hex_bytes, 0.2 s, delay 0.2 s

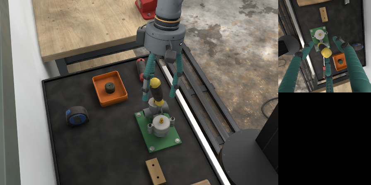R 36 638 516, -11 96 -27, -65 -28 -70, 80. Base. Camera 1775, -2 78 62, 100 2 0

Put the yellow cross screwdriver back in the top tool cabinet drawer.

8227EC7D763C7247BF5FE800800800
